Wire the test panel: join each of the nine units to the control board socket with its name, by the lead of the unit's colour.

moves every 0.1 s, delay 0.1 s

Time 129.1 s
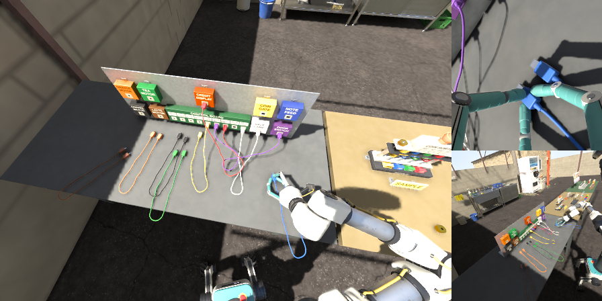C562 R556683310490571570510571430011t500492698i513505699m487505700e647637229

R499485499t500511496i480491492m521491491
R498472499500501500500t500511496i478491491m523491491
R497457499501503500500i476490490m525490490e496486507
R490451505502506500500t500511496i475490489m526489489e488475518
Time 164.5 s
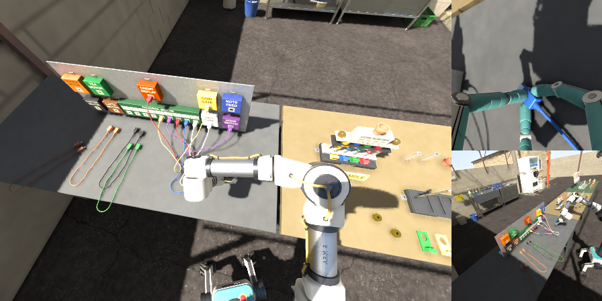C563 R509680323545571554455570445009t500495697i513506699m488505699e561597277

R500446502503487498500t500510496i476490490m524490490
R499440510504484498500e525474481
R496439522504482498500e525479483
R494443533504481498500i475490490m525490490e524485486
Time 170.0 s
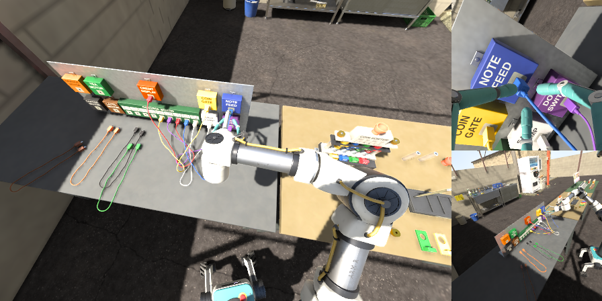C562 R504637360514538591494593463030t500479700i519511699m481511700e577588269

R499499499
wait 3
R499500499
hold
hold
R500499499
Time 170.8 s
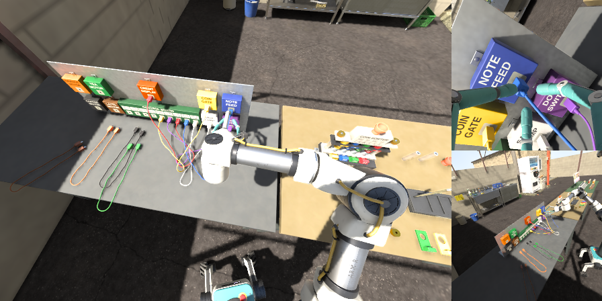C562 R504637360515538591494593463030t500479700i518511699m481511700e576588269

hold
hold
R500500498506501499500t500505500i496497500m505497500
R500501498512501498500
R500502497517501497500t500505500i496497500
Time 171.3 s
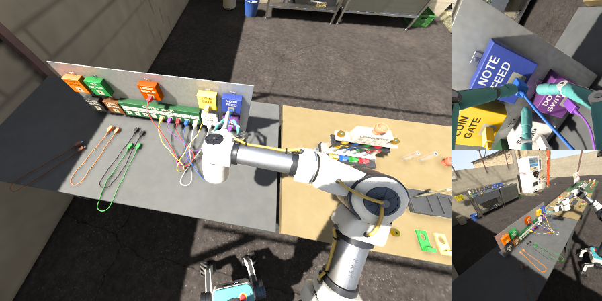C562 R504637360515535592494594465025t500482700i517510699m484509700e576588269

R499501498518501497500t500505500i496498500m505497500e485501504
R499500498513501497500t500505500i496498500
Rt500505500i496498500m505497500
Rt500505500i496498500m505497500
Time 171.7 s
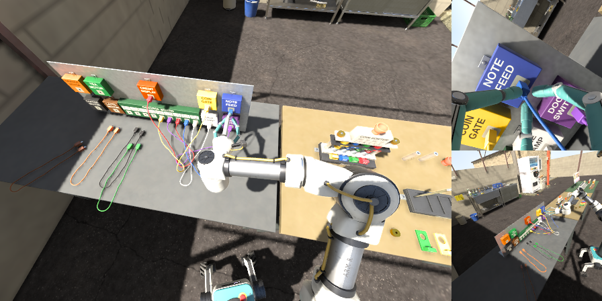C562 R504637360517518597497598482012t500488700i512507699m489506700e571588270

R500499499t500505500i496498500m505497500
Rt500506500i496497500m505497500
R500499500t500500499i496497500m501499499
Ri499500500
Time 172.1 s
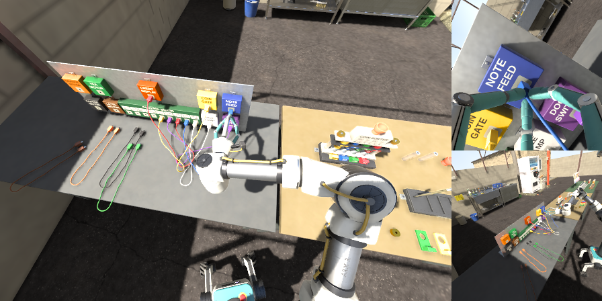C562 R504637360517517597498599483004t500492701i508504700m493505701e571588270

R500498501t500507498i494497498m508495497
R499496501t500512497i489494495m514492495
R499496501
R500497503t500511496i488492494m514491494
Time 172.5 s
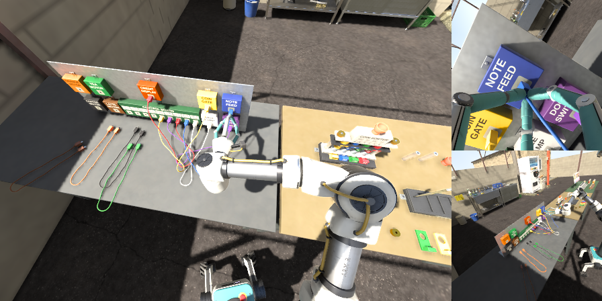C562 R504637360517517597498599483002t500493700i506505700m494505700e571588270

R501498506t500512496i487491494m515490494
R502498508t500513495i485490493m517489493
R503498509
R504499511
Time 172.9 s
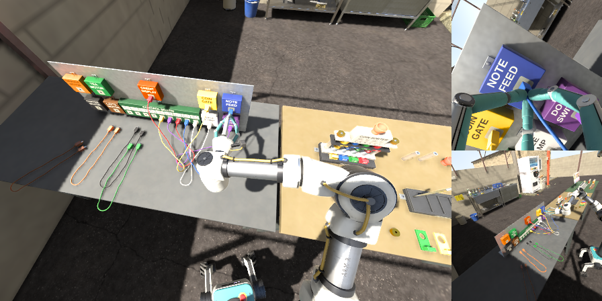C562 R504636362517517597498599483002t500494699i506505699m494505700e572588271

R504500512
R505500512
R505500514
hold
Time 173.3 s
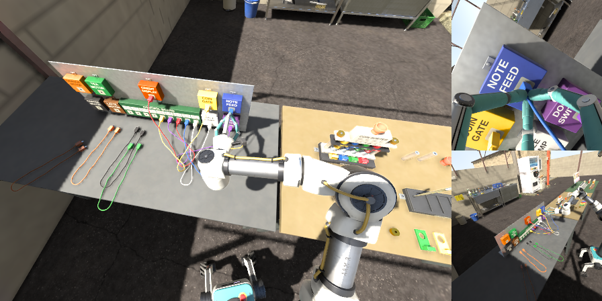C562 R505636363516517597498598483002t500494699i506505699m494506699e573589272

hold
hold
R504500508t500509497i488491495m514490495
R502499504t500499499i497496498m503496498
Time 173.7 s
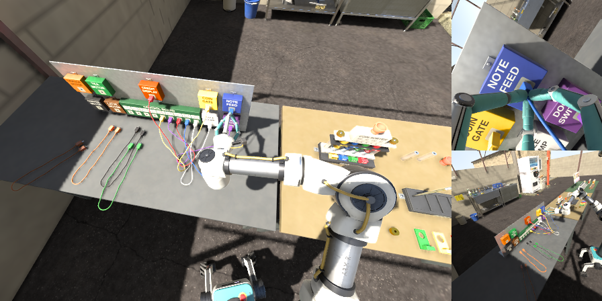C562 R505636364516517597498598483002t500495699i506506699m494506699e573589273

R501499501t500488500i508503500m492502500
R500498499t500485501i512505501m488505501
Rt500485501i513507501m487506501
R498495497500500500500t500494501i507504501m486507503
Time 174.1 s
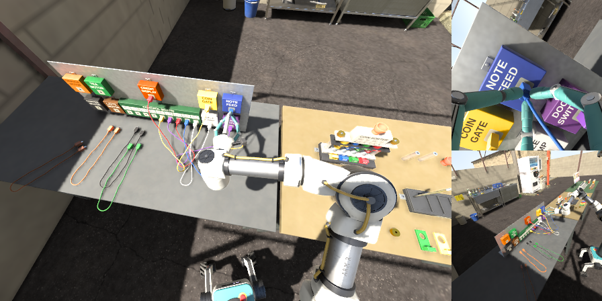C562 R505636362517517597497598483021t500481699i515509699m488508698e573588271

R497489494496500501500t500499500i502501500m495503500
R496481489491500502500m501500500
R496474482485500503500i499499500e516499496
R495471477481500504500e518504499
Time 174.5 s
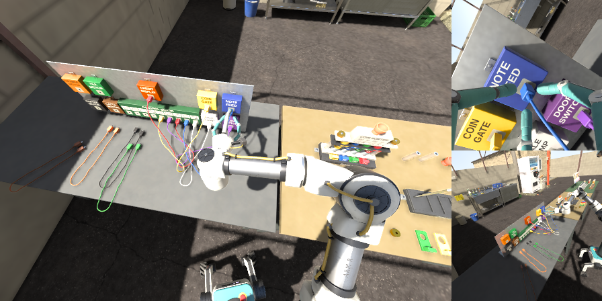C562 R504633360517523596496597477032t500478699i519511700m480512699e574587268

R495475471478500504500m501499500e516509503
R495480468478500504500e512507502
R495486466478499503500
R495489467480499503500
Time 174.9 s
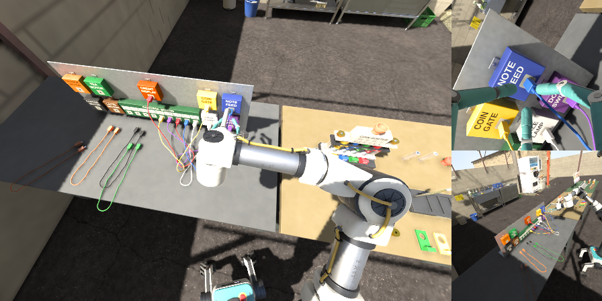C562 R502627351515546587492589454030t500478699i518510699m482511699e579588269

R496491471483500503500
R497493477487500502500
R497496486
R498498493496500501500
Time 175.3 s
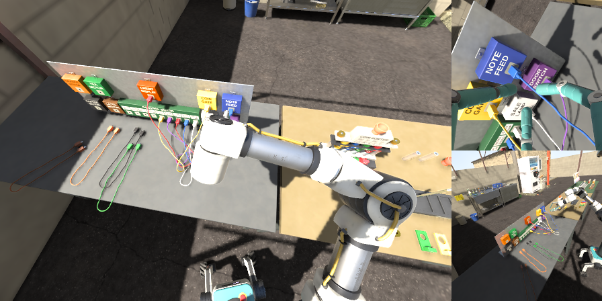C562 R502626342513561578490579440030t500478699i518510699m482511699e579587268

hold
hold
hold
B501501500
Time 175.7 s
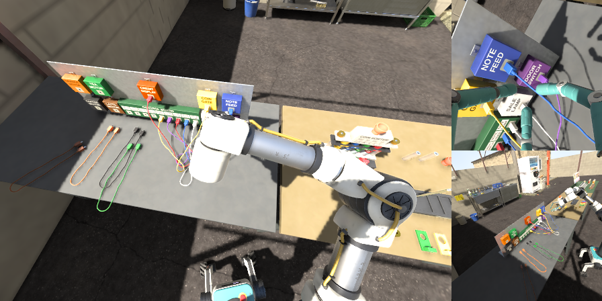C562 R501625340513564575489577437030t500478699i518510699m482511699e579587268

B502505500
B504512500
B507520500
B510527500
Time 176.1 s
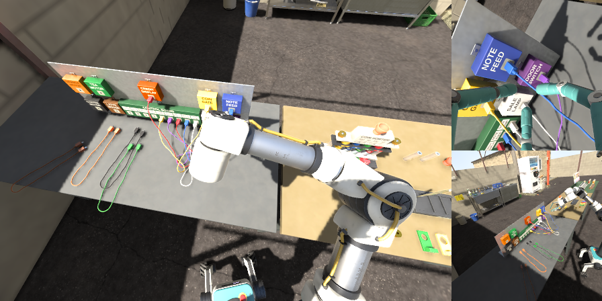C563 R500626340513564575489577437030t500478699i518510699m482511699e575587268

B512533500
B514539500
B516544500
B518549501
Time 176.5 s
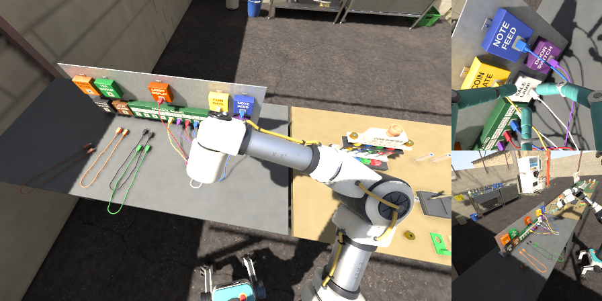C562 R499625340513564576489577437030t500478699i518510699m482511699e573587268

B520554501
B521559501
B523563500
B524566500
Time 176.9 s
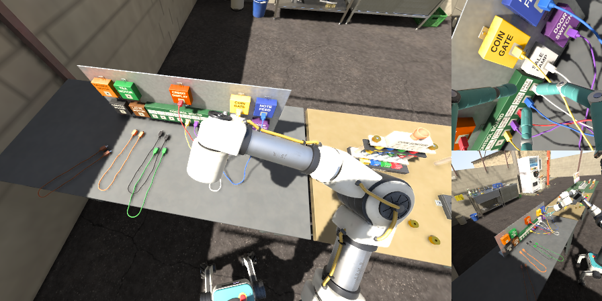C563 R500626340513564576489577437030t500478699i518510699m482511699e573587268

B525568501
B525570501
B526572501
B526573501
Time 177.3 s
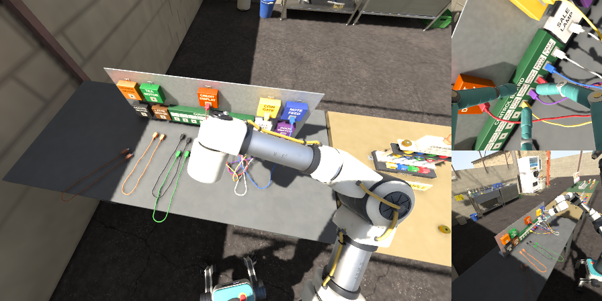C563 R500625340513564576489577437030t500478699i518510699m482511699e573587268

B526572501
B526571500
B526570500
B525569501
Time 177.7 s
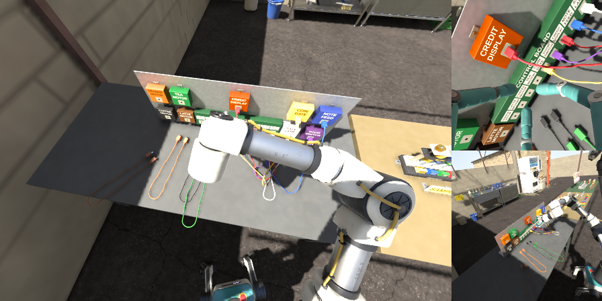C562 R501625340513564576489577437030t500478699i518510699m482511699e575587268

B524566501
B523563501
B521559501
B520554500
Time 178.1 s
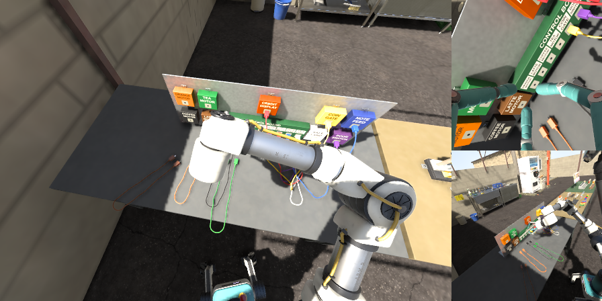C562 R501625340513564576489577437030t500478699i518510699m482511699e576587268

B518549500
B516544500
B514539501
B512533501
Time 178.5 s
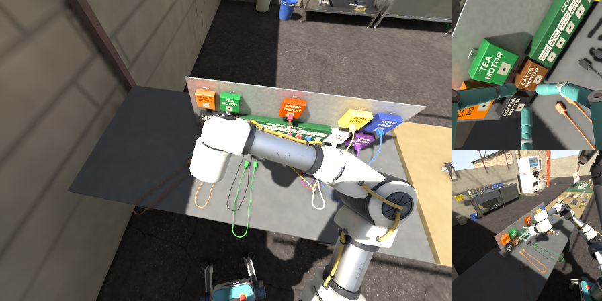C562 R502626340513564576489577437030t500478699i518510699m482511699e578587268

B510526500
B507520500
B505513500
hold
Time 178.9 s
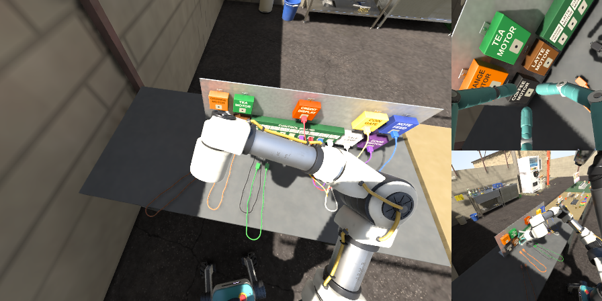C562 R502625340513564576489577437030t500478699i518510699m482511699e580587268

hold
hold
hold
hold
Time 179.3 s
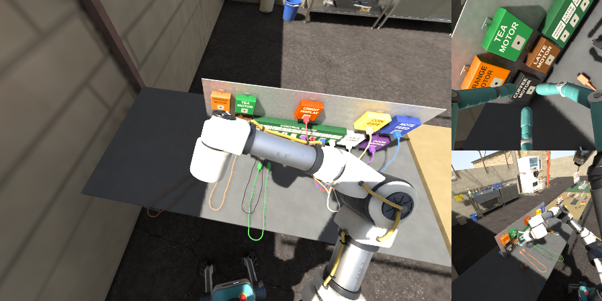C562 R502625340513564576489577437030t500478699i518510699m482511699e580587268

hold
hold
hold
hold
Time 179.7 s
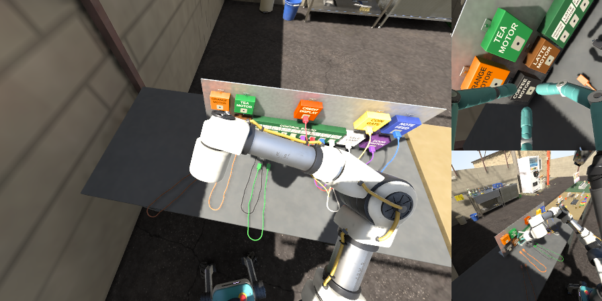C562 R501626340513564576489577437030t500478699i518510699m482511699e579587268

hold
R503502499
R506505499
R511509500500501500500
R515512501499502500500
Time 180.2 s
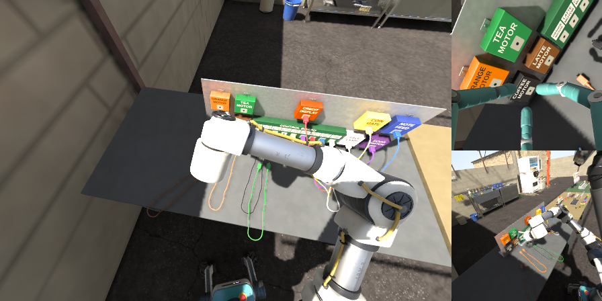C562 R503627340513564576489577437030t500478699i518510699m482511699e581588268

R524519502
R533527502498503500500
R543535504498503501500
R548540504497504501500
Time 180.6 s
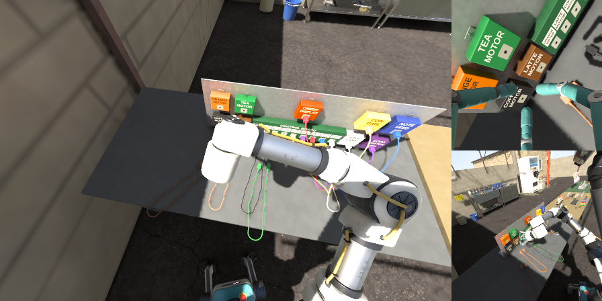C562 R511634341515565574487576436030t500478699i518510699m482511699e589593268

R550542505497504501500e543526496
R551542504497504500500
R550542504498504500500
R548543504498504500500
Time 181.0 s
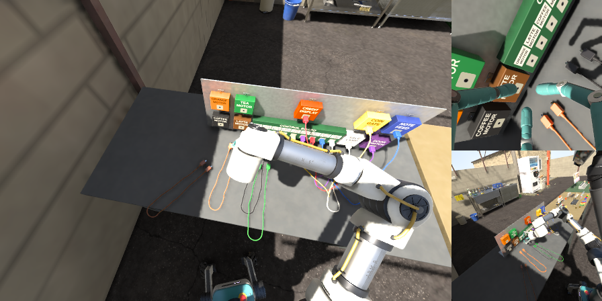C562 R528648343517568572484574434030t500478699i518510699m482511699e603601266

R540546504498504500500
R530547504497504500500e521526499
R517545503498503500500e510521504
R508540503498503500500e503516506
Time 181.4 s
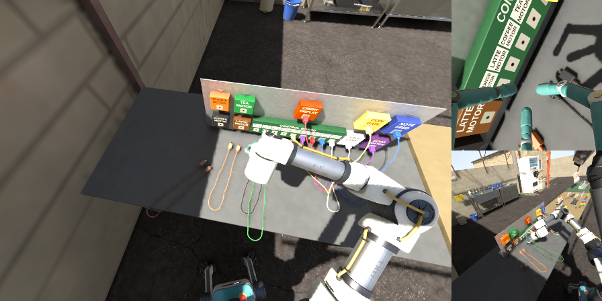C562 R541664344520570569481572433030t500478699i518510699m482511699e611609265

R502532502e499512506
R500523501499502500500e499510506
R499513500
hold
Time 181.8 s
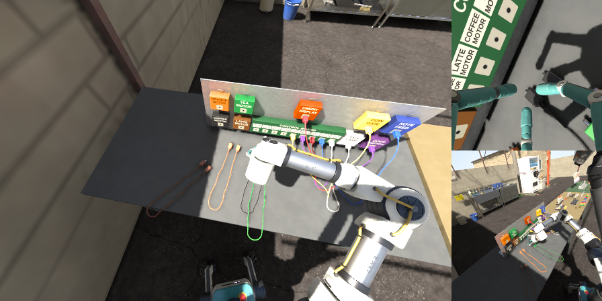C562 R543675346522570568479571433030t500478699i518510699m482511699e610613268

hold
hold
hold
hold
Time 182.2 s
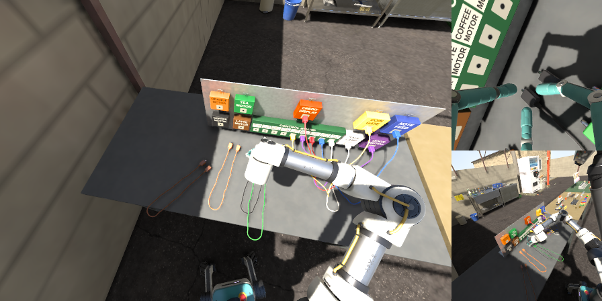C562 R543676346522571567479571433030t500478699i518510699m482511699e610613268

hold
R499498499
R498498499
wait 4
R495505498500499500500
R492511499
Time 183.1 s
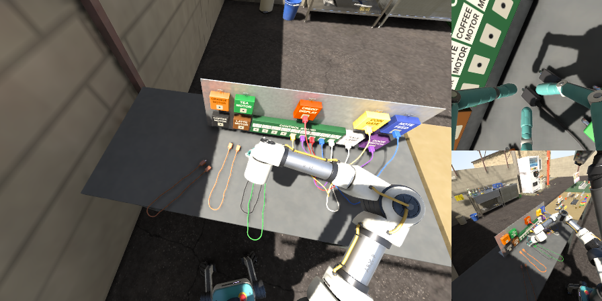C562 R542676346522571567479571433030t500478699i518510699m482511699e610613268

R493516503
R498515508
R502511512
R504507512
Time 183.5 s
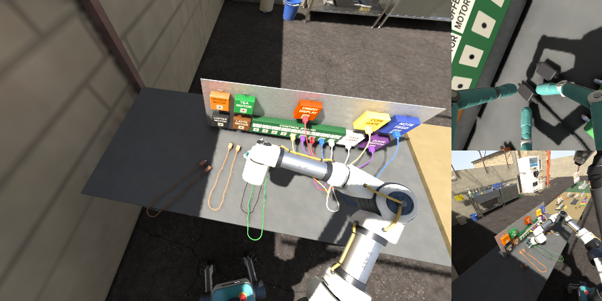C562 R541682348521571567479571432030t500478699i518510699m482511699e609615270

hold
R501501504
Ri501502501m499502501
hold
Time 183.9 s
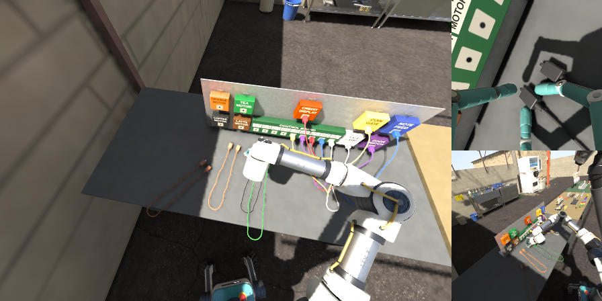C562 R542683351521571567479571432028t500478699i518509699m483509699e609616271

Ri501503501m498503501
hold
Rt500505500i496499500m503499500
hold
Rt500505500i496499500m504499500
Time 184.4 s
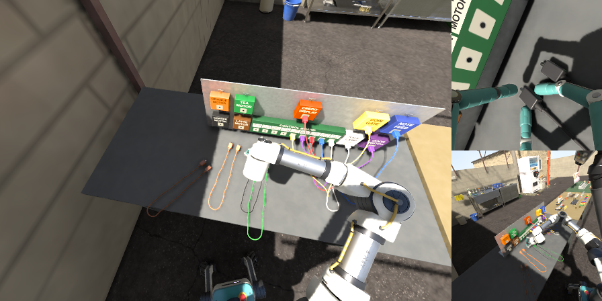C562 R542683351521571567479571432021t500482699i515507699m485507699e609616271

Rt500505500i496499501m503500501
Ri500502501m499502501
Rt500505500
Rt500505500
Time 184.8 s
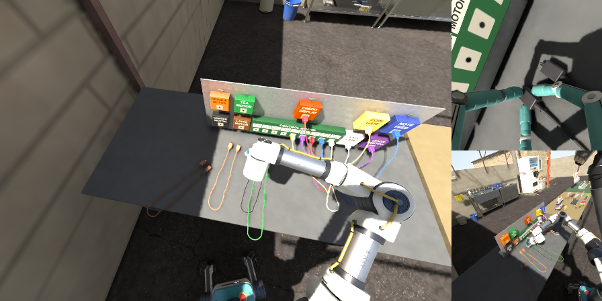C562 R542683351521571567479571432017t500488699i514507700m485507699e609616271

Rt500505500i501502500
Rt500501500i499501500m501501500
Rt500506498i490495497m510496497
Rt500506497i489495496
Rt500507497i489495496m511495496
Rt500508497i488495496m511495496
Ri487494496m513495496
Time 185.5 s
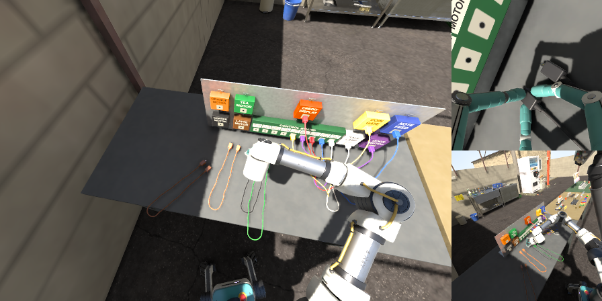C562 R542683351521571567479571432012t500492698i512505699m486506699e609616271

Rt500509497i486494495m514494495
Rt500510496i484493494m516493494
Rt500511496i483493493m517493494
Rt500511496i481492493m519492493
R499494499t500512496i480491492m520491492
R499486498i478490491m522491491
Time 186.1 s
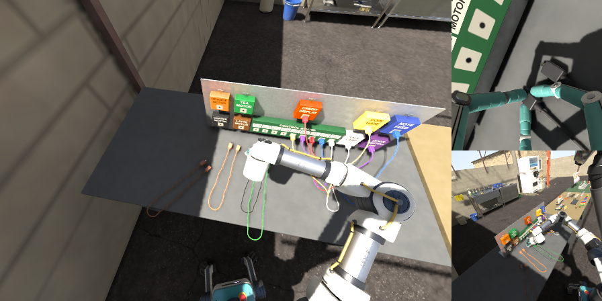C562 R542683351521571567479571432010t500494698i512505699m487506699e609616270

R499473495501499500500t500513495i477490490m523490490e505492494
R498460492502498500500i476489490m524489490e506485491
R490453490503497500500e500482493
R477451493503497500500e487479499
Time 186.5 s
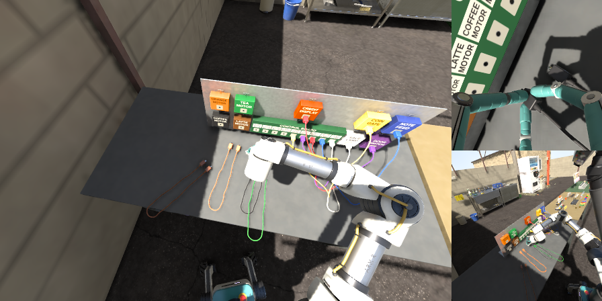C562 R542674348520570569480571433009t500495697i512505699m487506699e610613268

R460460497503497499500
R446475504504496499500i475490490m525490490
R437490508504496499500
R434497511504496499500t500510497e446494523
